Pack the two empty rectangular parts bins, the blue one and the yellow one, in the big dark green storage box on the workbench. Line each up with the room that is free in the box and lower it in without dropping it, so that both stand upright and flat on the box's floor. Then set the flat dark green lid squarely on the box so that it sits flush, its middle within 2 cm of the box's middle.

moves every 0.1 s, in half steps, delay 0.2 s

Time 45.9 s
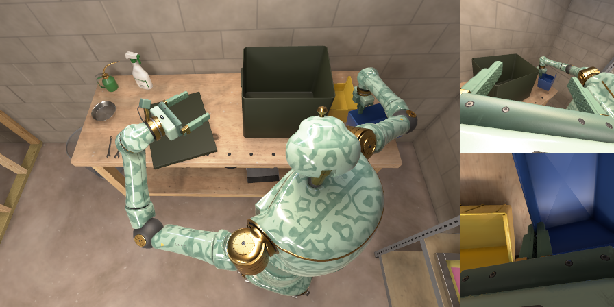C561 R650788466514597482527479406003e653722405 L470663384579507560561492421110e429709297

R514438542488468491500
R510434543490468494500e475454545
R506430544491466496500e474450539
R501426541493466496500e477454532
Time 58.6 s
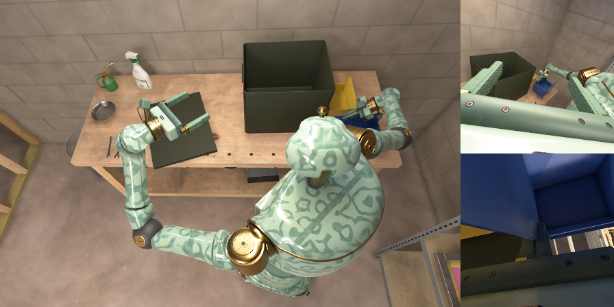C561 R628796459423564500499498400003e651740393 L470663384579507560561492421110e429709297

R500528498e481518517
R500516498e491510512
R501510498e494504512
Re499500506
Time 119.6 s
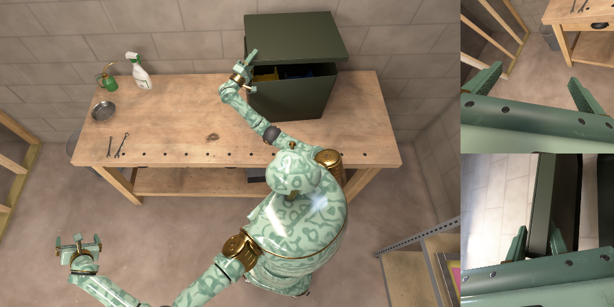C561 R521712491561465571523594526032e536777425 L346752305443554562578559520110e439743237

R508538490502498500500
R504542493
R501544496
R499536494
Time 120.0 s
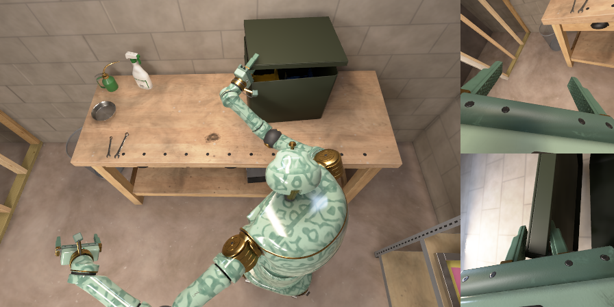C561 R522720490561468572520595525032e538784422 L346752305443554562578559520110e439743237

R493520489503500495500
R484520485
R481508482
R488502482
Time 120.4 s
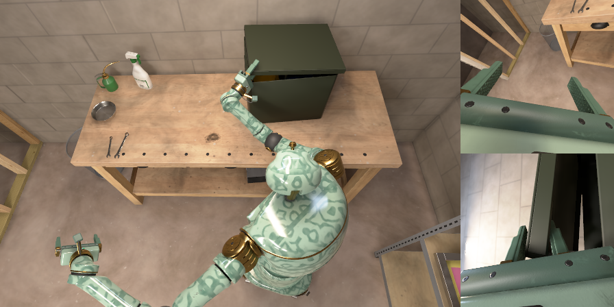C561 R521727488561468573520595525032e538788420 L346752304443554562578559520110e439743237

R493508487507500494500
R496512493507500494500
R497510497506502492500
R499506496
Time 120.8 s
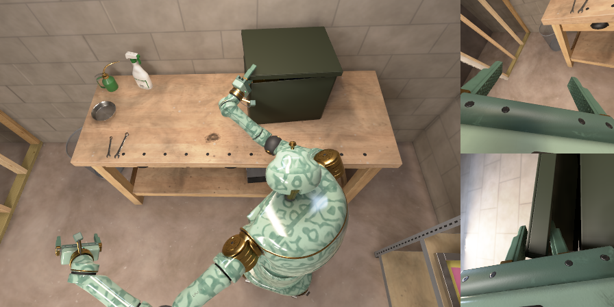C561 R519730486560466572521594527032e539790418 L346752305443554562578559520110e439743237

hold
hold
hold
R500496498500500500510
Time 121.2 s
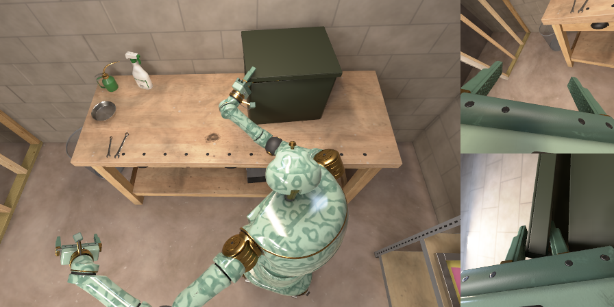C561 R519731486560465572522594528032e539791418 L346752305443554562578559520110e439743237

R499496496500500500506
R499498496
hold
R500502500500502500500
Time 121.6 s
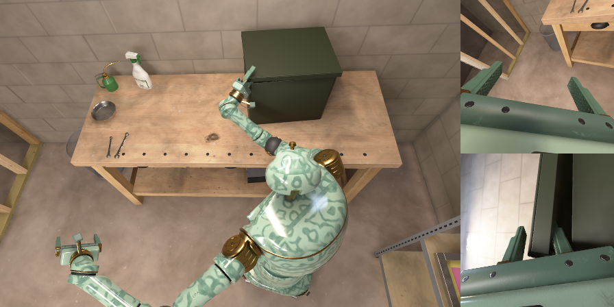C561 R519731485560465572522594527038e539790418 L346752304443554562578559520110e439743237

R497506495495502505500e491494498
R491512490488500511500
R486514485483498514500
R483516479479500517500
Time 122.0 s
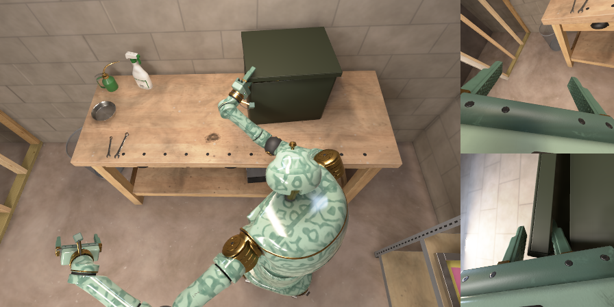C561 R518732485561470573518595523037e537789417 L346752305443554562578559520110e439743237

R485514479479500517500
R483510479479500517500
R485506481479500517500
R485502481481500517500
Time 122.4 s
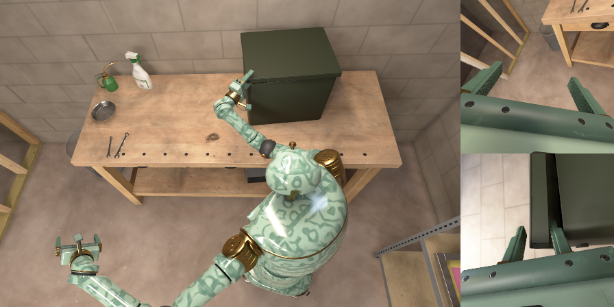C561 R515735481564489576506599509039e529786411 L346752304443554562578559520110e439743237

R486500483487500513500e478474487
R488500484492500508500e489484496
R491498488e496492501
R493498489e499496502
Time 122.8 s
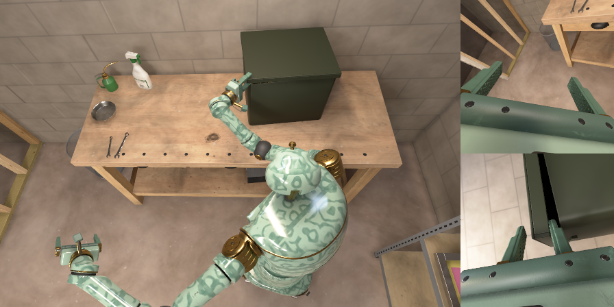C561 R512736478564503577497600498039e524781408 L346752304443554562578559520110e439743237

hold
R499498496
hold
hold
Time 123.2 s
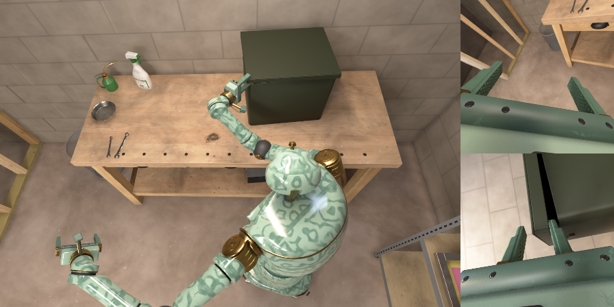C561 R511736476564504577497600498039e524780408 L346752305443554562578559520110e439743237

R501498498500500500496
R499500496
R497502495e503500505
R497506495e509502510
R499508496e508504508
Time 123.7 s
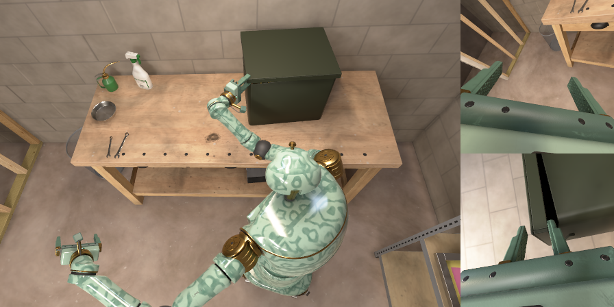C561 R510736476564504577497600497035e525780408 L346752305443554562578559520110e439743237

R501510498
R501510498
R500510498
R500508500
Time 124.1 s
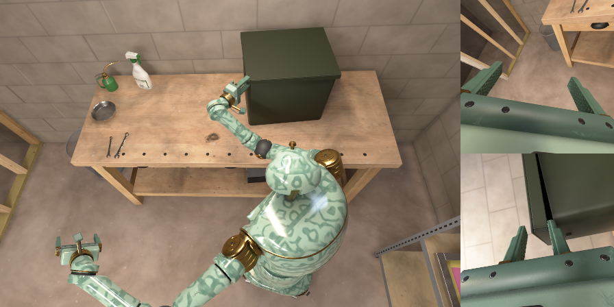C561 R510738476564504577497600497035e526782409 L346752305443554562578559520110e439743237

R502508500
R502510500
R502510500
R502510500
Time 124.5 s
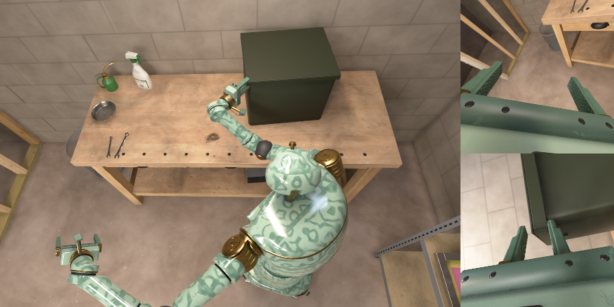C561 R510741475564504577497600497035e526783409 L346752304443554562578559520110e439743237

R502510500
R502510500
R502510500
R502510500
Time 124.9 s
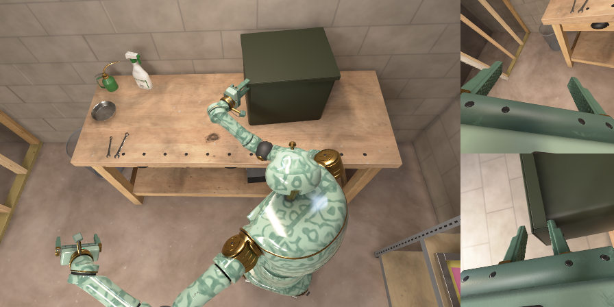C561 R510743475564504577497600497035e527785408 L346752305443554562578559520110e439743237

R502510500
R502508500
R500506498
R499504496
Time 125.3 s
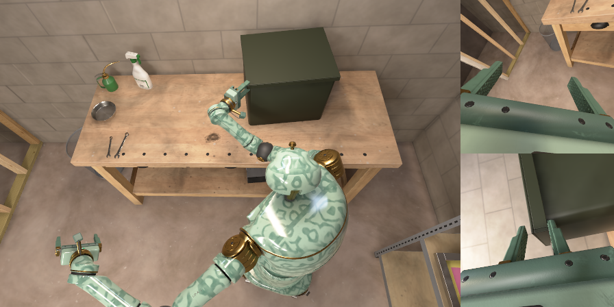C561 R510746476564504577497600497035e528786408 L346752305443554562578559520110e439743237

R497500495
hold
R500498498
hold
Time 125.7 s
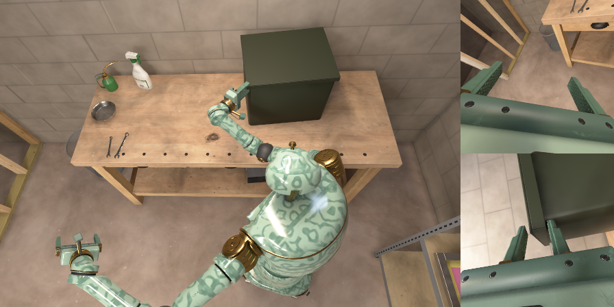C561 R509746475564504577497600498035e527786407 L346752305443554562578559520110e439743237

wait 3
R500500500
hold
hold
R491500486
R477500470502500500500
R462494461504496499500
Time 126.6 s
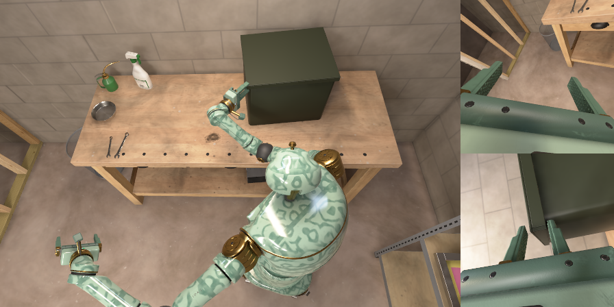C561 R509746474564504577497600498035e527786406 L346752305443554562578559520110e439743237

R453488464508490500540
R449480475516482498540e496496501
R448474487522476499540
R449470493522474499540
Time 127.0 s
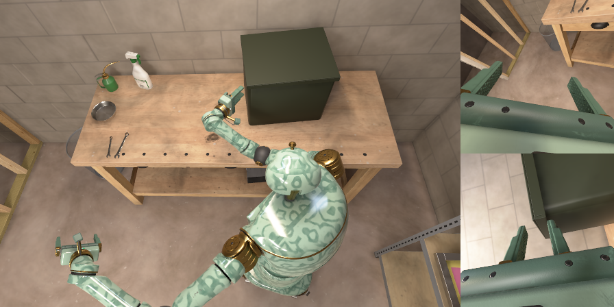C561 R500745467560500580497600502035e524785403 L346752304443554562578559520110e439743237

R452470495522476497540
R460476495518480498540
R470482497514484499540
R485490497508490500535
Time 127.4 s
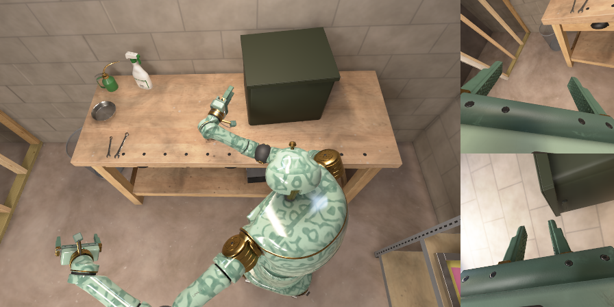C561 R489739465545485588497598519066e526784406 L346752304443554562578559520110e439743237

hold
hold
hold
hold
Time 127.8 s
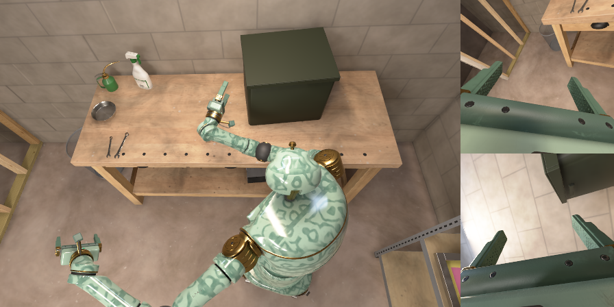C561 R486737465539480590495597523110e526784407 L346752304443554562578559520110e439743237

hold
hold
hold
hold
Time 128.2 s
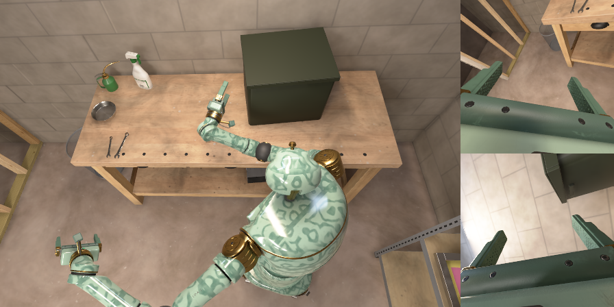C561 R486737465539480590495597523110e526784407 L346752304443554562578559520110e439743237

hold
hold
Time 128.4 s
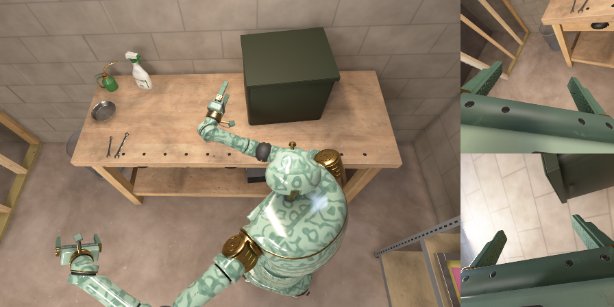C561 R486737465539480590496597523110e526784407 L346752304443554562578559520110e439743237

hold
hold
hold
hold
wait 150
done
